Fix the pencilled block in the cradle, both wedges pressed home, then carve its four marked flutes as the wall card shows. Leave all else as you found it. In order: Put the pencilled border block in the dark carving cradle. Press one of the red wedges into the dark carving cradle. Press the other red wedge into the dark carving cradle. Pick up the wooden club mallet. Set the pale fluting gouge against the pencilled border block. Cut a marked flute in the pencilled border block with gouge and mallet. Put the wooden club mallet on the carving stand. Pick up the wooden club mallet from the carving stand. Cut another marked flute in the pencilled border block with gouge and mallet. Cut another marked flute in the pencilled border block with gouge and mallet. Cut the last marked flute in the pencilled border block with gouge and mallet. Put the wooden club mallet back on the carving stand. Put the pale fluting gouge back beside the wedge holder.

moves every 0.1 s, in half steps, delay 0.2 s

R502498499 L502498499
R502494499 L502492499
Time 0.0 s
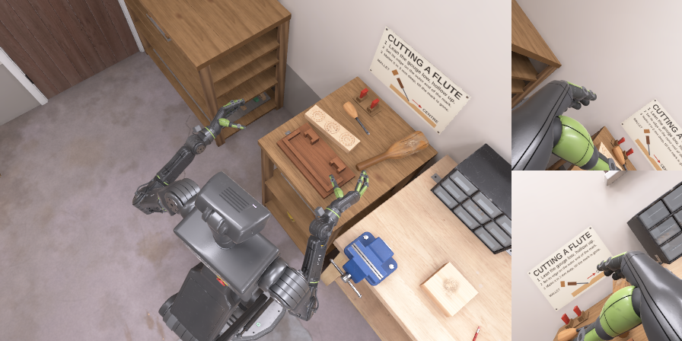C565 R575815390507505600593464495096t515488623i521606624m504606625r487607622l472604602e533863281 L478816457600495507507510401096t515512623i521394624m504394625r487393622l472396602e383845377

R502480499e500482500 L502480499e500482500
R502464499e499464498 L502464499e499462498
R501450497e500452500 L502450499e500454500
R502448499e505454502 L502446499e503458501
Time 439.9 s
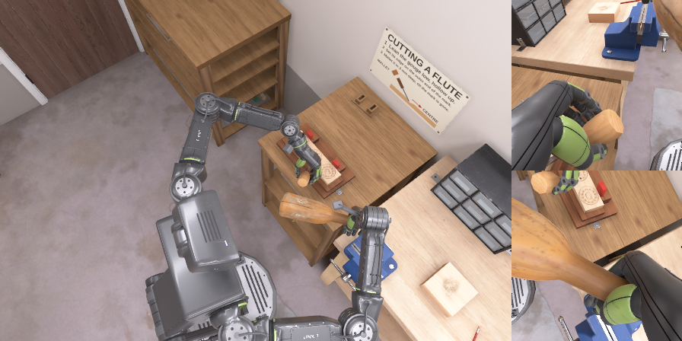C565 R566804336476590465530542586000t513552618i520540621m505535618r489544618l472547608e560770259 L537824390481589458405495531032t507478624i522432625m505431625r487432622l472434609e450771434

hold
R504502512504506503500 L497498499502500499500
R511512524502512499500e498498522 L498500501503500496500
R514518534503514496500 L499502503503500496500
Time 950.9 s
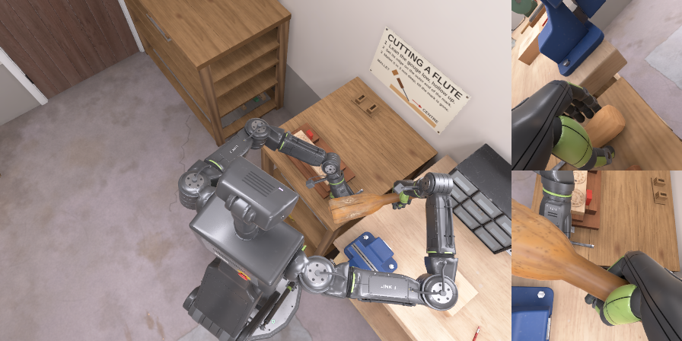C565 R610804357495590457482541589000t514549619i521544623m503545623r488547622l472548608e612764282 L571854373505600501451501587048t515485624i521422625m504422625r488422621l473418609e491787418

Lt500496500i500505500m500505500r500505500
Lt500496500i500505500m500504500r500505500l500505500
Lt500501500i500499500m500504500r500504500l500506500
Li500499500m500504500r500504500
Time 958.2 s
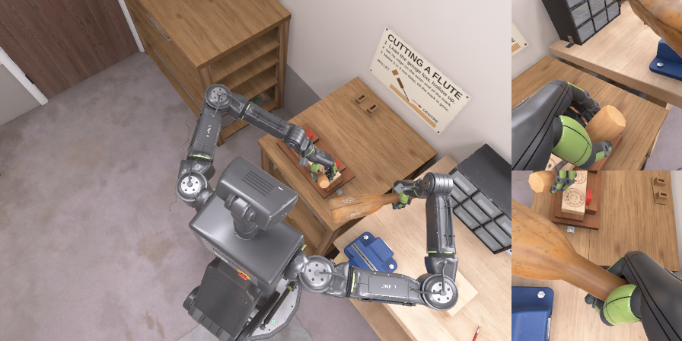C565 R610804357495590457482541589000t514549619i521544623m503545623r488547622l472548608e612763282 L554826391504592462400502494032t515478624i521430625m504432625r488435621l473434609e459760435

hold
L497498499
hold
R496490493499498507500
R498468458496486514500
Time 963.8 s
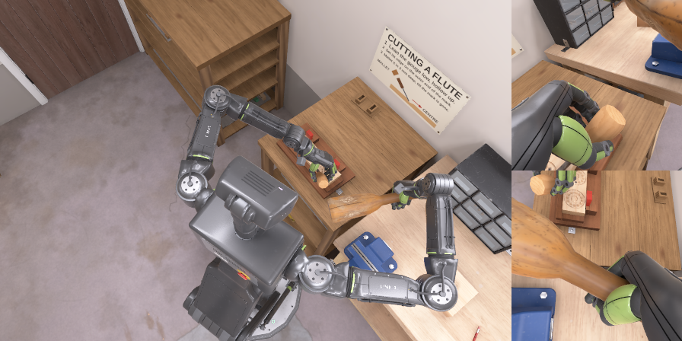C565 R609804356493590457482541589000t514551618i521545623m503545623r488547622l473547609e612764282 L553827391505592462400505500032t516478624i520430625m505432625r488437621l473434609e458762435

L498490496
L498492496
L498500496
L496504497t500463486i501521493m499510496r501504499
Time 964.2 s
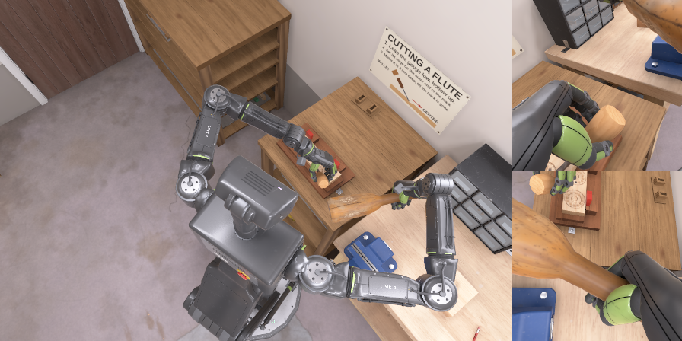C565 R609804356493590457482541589000t514551618i521544623m503545623r488547622l473547609e612764282 L553826391505592462400505500032t516478624i520430625m505432625r488437621l473434609e458762435

hold
hold
hold
Ri496473482 L495492498
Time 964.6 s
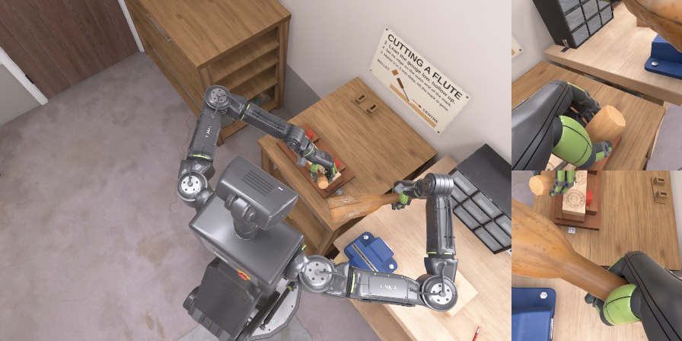C565 R609804356493590457482541589000t514551618i521544623m503545623r488547622l473547609e612764282 L553827391505592462400505500032t515478624i522431625m504432625r488436622l473434609e458762435

L495488498
L495494498
L496504500
hold
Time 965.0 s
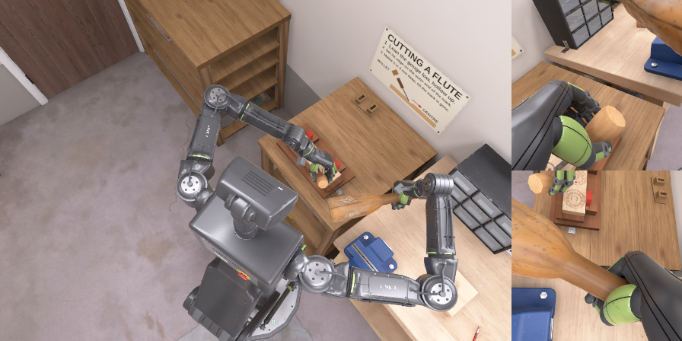C565 R609804356493590457482541589000t514551618i521544623m503545623r488547622l473547609e612764282 L553825391505592462400505500032t514478624i522431625m503432625r488435622l473434609e458762435

L497500499
hold
hold
L500492500498496501500
L504490500499494503500e516486496
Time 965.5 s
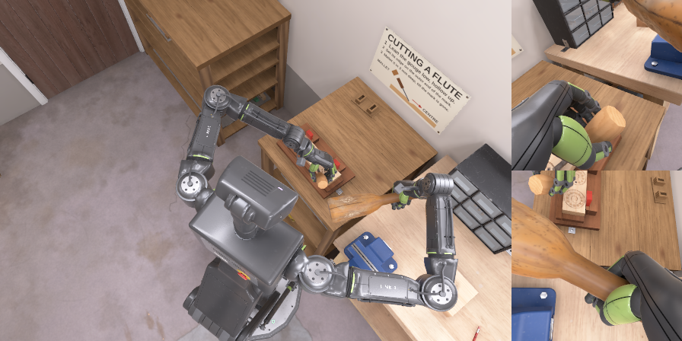C565 R609804356493590457482541589000t514551618i521544623m503545623r488547622l473547609e612764282 L553827391505592462400505500032t514478624i522431625m503432625r488435622l473434609e458762435

L506492499500492504500t503463486m501510496r500506498
Rt509530480 L506496499500492504500
L502502499
L497506499
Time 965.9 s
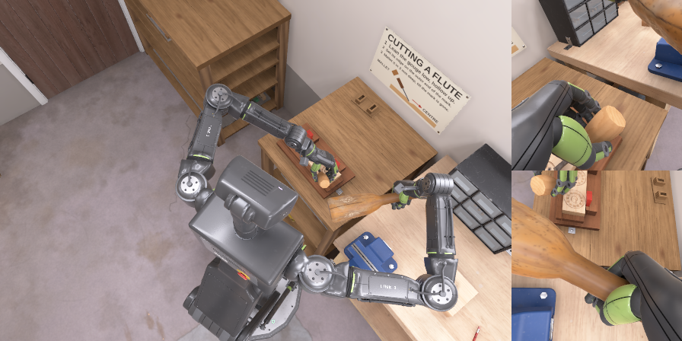C565 R609804356493590457482541589000t514551618i521544623m503545623r488547622l473547609e612764282 L555826391504592462400502495032t514478624i522431625m504432625r488435622l473434609e460760434

hold
hold
hold
L496492497
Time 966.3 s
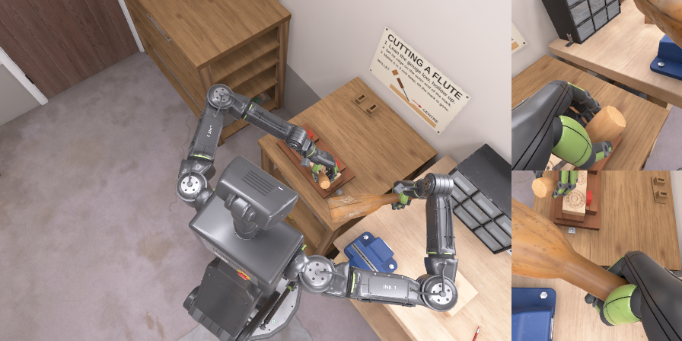C565 R609804356493590457482541589000t514551618i521544623m503545623r488547622l473547609e612764282 L555827391504592462400502494032t514478624i522431625m504432625r488436621l473434609e461760434

L495490498
Ri496472481 L495496498
L495502498
hold
L497500499
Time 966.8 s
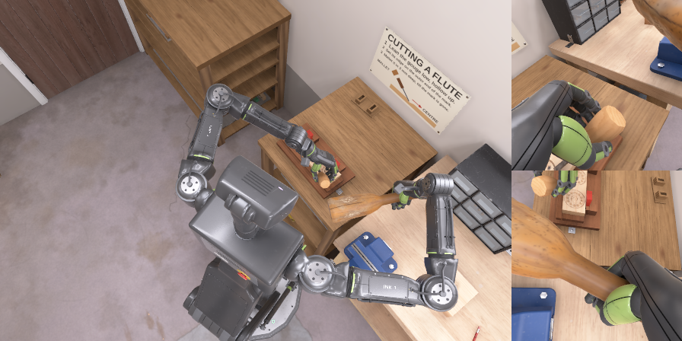C565 R609804356493590457482541590000t514551618i521544623m503545623r488547622l473547609e612764282 L555826391504592462400502494032t514478624i522431625m504432625r488436622l473434609e460759434

hold
hold
L495498498
L493498499
hold
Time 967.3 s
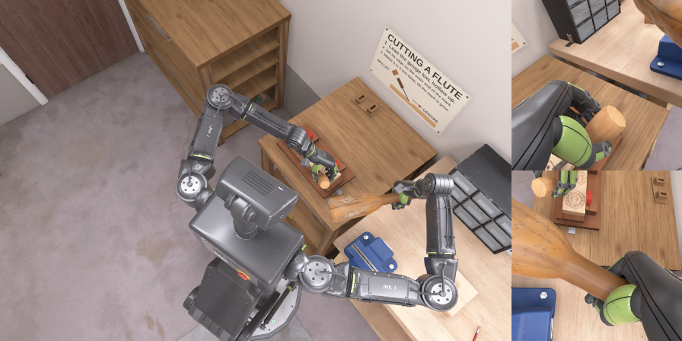C565 R609804356493590457482541589000t514551618i521544623m503545623r488547622l473547609e612764282 L555827391504592462400502494032t515478624i522431625m504432625r488436621l473434609e460760434

hold
hold
R506472460497484511500
R512462441496476514500
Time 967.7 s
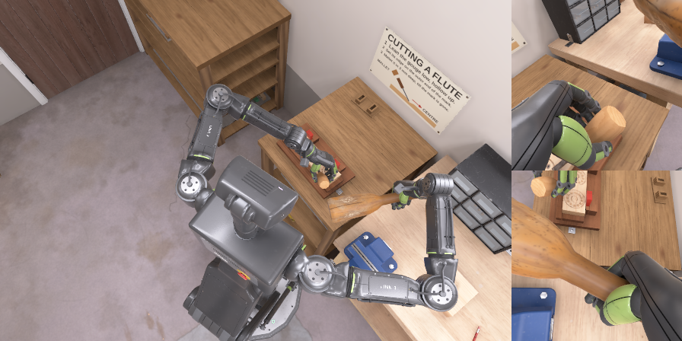C565 R609804356493590457482541589000t514551618i521544623m503545623r488547622l473547609e612764282 L554827391504592462400502494032t515478624i522431625m504432625r488436621l473434609e460760434

R502506512503506501500t509530481 L495498496t504463486i498521493
R486566612513544486500e508508561
R476598665515562478500
R476584649515554481500
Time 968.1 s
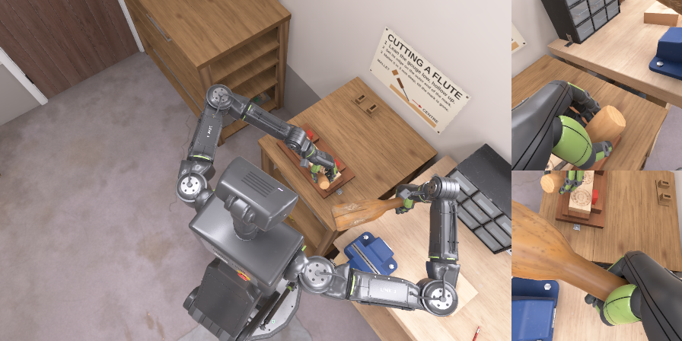C565 R611804356494591458483540590000t513550619i521544623m503545623r488547622l473547608e612764279 L554827390504593462400502494032t515478624i521431625m504432625r488436621l473434609e460760434

R491502514504504503500
R513410373491458525500t509532480l501498499 Lt508461486i500519494m501509497
R517402355490458524500t509531481 Lt507461486r500505499
R502448424497478515500t509530481
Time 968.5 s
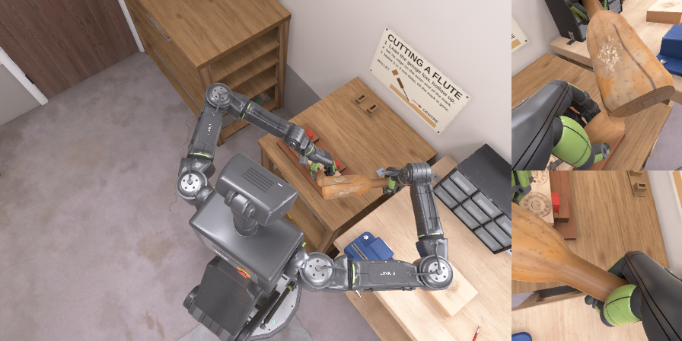C565 R609813371494592462498538593000t514550619i521544623m503545623r488547622l473548609e613766292 L554828393504592461400502494033t512480624i520432625m504433624r488436621l473434609e459760435

Lt503462486i500521493
Ri496472480
R496496509
Lt502462486m500510497r501505498
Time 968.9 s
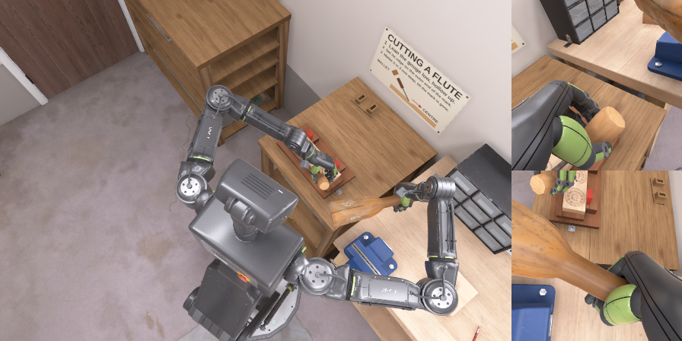C565 R611804355494591459482540590000t513550619i521544623m503545624r488547622l473547608e612764281 L554827390504593462400502494032t513479624i520431625m505432625r487436622l473434609e460760434

hold
hold
L497496495
L497498495
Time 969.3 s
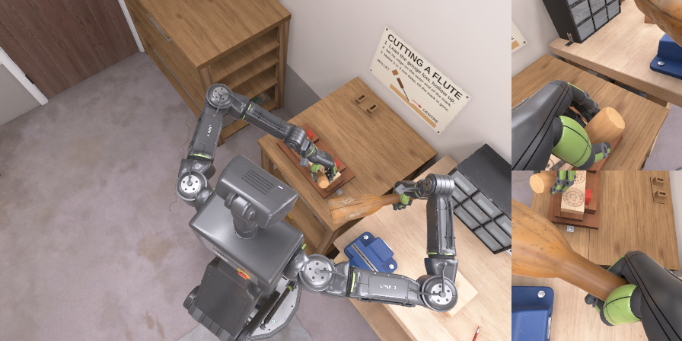C565 R611804356494591458482540590000t513551618i521543623m503545624r488547622l473547608e612764281 L554827391504592462400502494032t512479624i520431625m504432625r487435622l473434609e460760435

hold
Lt502462486
hold
L496496497
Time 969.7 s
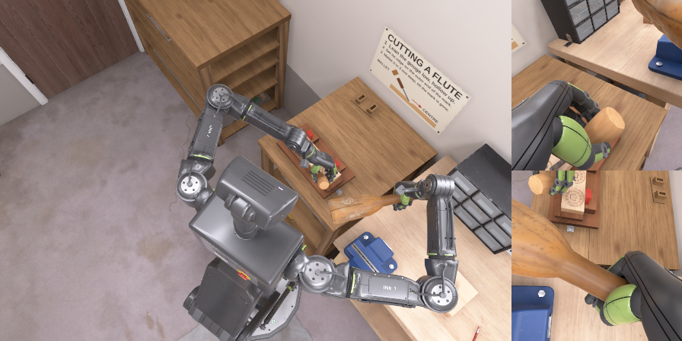C565 R611804356494591458482540590000t513551618i521543623m503545624r488547622l473547608e612764281 L554827390504592462400502494032t512479624i520431625m504432625r487435622l473434609e460760434

hold
L498492496
L500488496
L499492494t502463486m500511496
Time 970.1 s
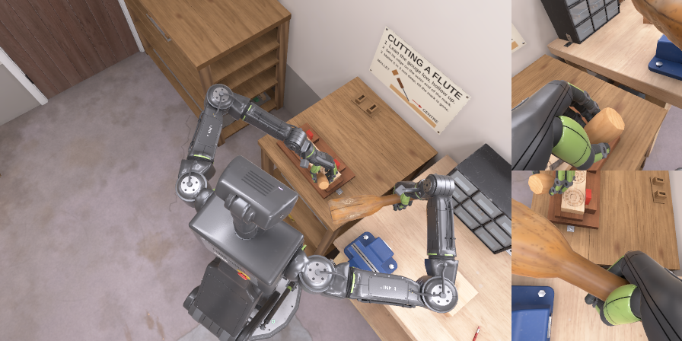C565 R611804356494591458482540590000t513551618i521543623m503545624r488547622l473547608e612764281 L554827390504592462400502494032t511479624i520431625m504432625r487435622l473434609e460760434

L497502495
L496506497
hold
hold
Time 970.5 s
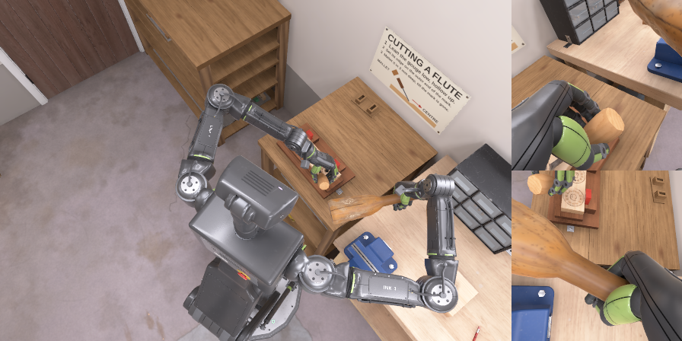C565 R611804356494591458482540590000t513551618i521543622m503545624r488547622l473547608e612764281 L554827389504592462400502494032t509479624i520432625m504432625r487434622l473434609e461759434

hold
Rt509529482i496472480
hold
L496498502
L496498505
L496498505
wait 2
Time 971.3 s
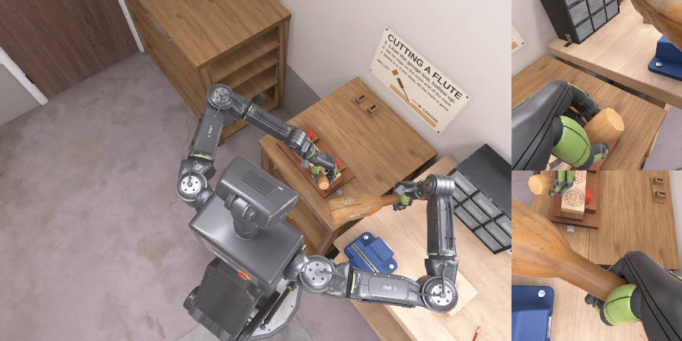C565 R611804356494591458482540590000t513550619i521543622m503545624r488547622l473547608e612764281 L554827390504592462400502494032t509479624i520432625m504432625r487434622l473434609e461760434

hold
L497490499499498503500
L497486499497494504500
L496486500495492503500
L496492500495492503500
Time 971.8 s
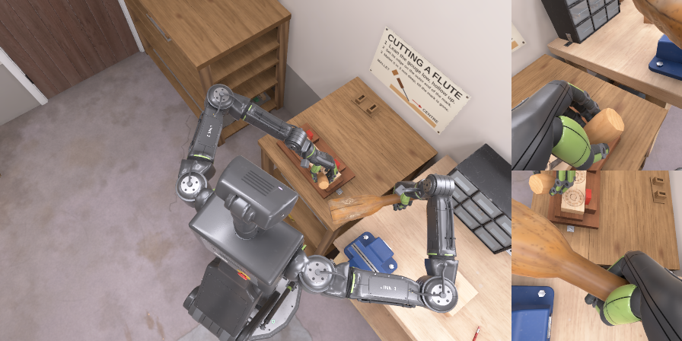C565 R611804356494591458482540590000t513550619i521543622m503545624r488547622l473547608e612764281 L554827390503592462400501493032t509479624i520432625m504432625r487434622l473434609e461760434

L496500500
L497504499
L497504499
hold
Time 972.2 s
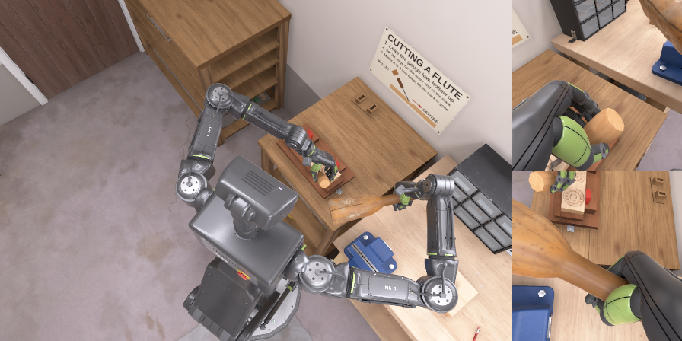C565 R611804356494591458482540590000t513550619i521543622m503545624r488547622l473547608e612764281 L554825390503591459401498488032t509479624i520432625m504432625r487434622l473434609e460759434

hold
hold
R504470470494486510500 L496498497
R509458457493482513500
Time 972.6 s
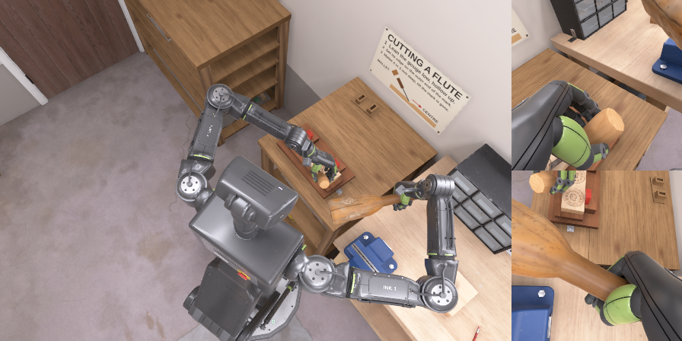C565 R611804356494591458482540590000t513550619i521543622m503545624r488547622l473547608e612764281 L554826390503591459401498488032t509479624i520432625m504432625r487434622l473434609e460759434

R497502524501508502500
R484566613510544485500e507510564
R475598664515562478500e508516595 Le502496499
R475586648516556480500 L496500505
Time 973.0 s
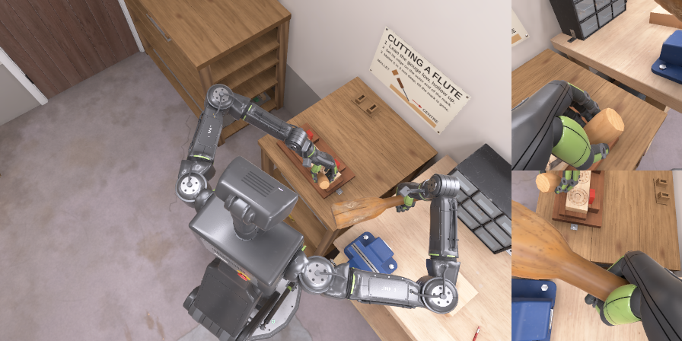C565 R611804357494590458484541590000t513551619i521543622m503545624r488547622l473547608e612763281 L554826389503591459401498488032t509479624i520432625m504432625r487434622l473434609e461759434

R493500513504506503500t509528483i496471479
R514408374491458525500t509531482i497475482 Lt516461488i501516495m500509497r501506498
R518400352490456524500i497473480l501499500
R506444418495476516500t509528483 Lt513460487i500517494
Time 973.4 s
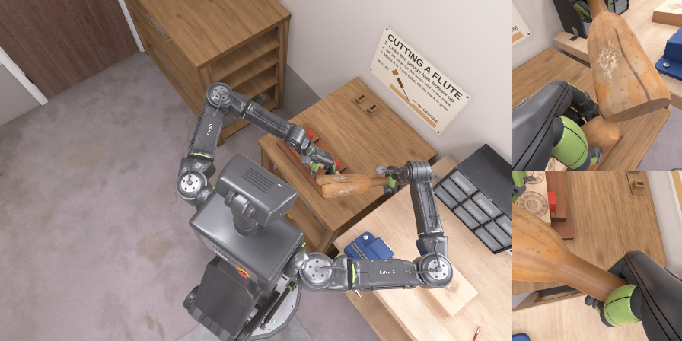C565 R610813373494592462500538592000t513550618i521543622m503545624r488547622l473548608e613766294 L554827392504591458401498488032t501480622i520435624m504433625r487432622l473434609e460759434

L497498499t508461487i499520493r500504499
R497494511 Lt505462487m501510496
R494496510498502505500
R496494500
